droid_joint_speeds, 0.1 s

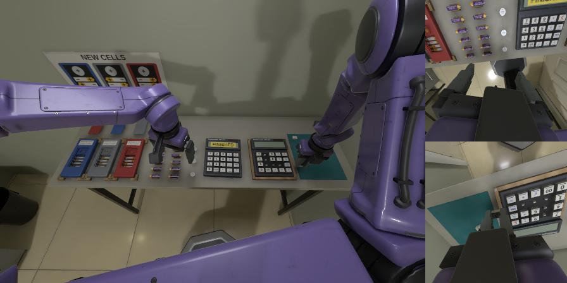R joints 141 2 -31 128 55 -28 133, 342 -412 65, 0 -1 -100, 30 95 -1, 19. L joints 125 24 61 113 93 80 -157, 408 44 182, 0 0 -100, -50 -87 0, 94. Torso joints 747. Base. Camera 120 -15 649, 55 -12 -83, -21 -98 0

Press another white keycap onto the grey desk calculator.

[0.02, -0.36, 0.45, 0.02, 0.11, -0.02, 0.35, 1.00, 0.00, -0.01, 0.00, -0.01, 0.00, 0.00, 0.00, 0.00, 0.000, 0.000, 0.000, 0.00]
